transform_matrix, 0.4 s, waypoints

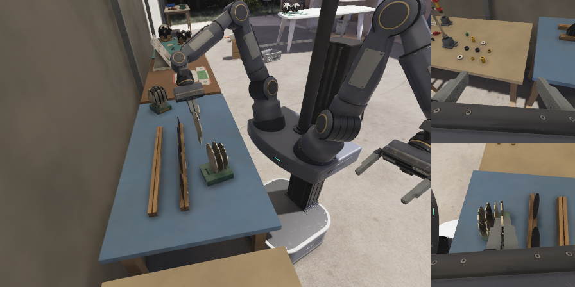R 458 -117 278, 9 67 -74, 99 -14 0, 2. L 190 430 247, 88 -6 -47, -13 -98 -13, 110. Base. Camera 717 562 694, -35 -71 -61, -87 49 -7
right matrix: 0.102 0.990 0.094 0.458 0.731 -0.138 0.668 -0.117 0.675 0.001 -0.738 0.278; gripper: 0.002
left matrix: 0.459 -0.130 0.879 0.190 -0.172 -0.984 -0.056 0.430 0.872 -0.126 -0.474 0.247; gripper: 0.110
base: 0.000 0.000 0.000

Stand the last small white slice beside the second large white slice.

right matrix: 0.102 0.990 0.095 0.465 0.730 -0.139 0.669 -0.065 0.676 0.001 -0.737 0.197; gripper: 0.000
left matrix: 0.458 -0.130 0.879 0.191 -0.172 -0.984 -0.056 0.430 0.872 -0.126 -0.473 0.246
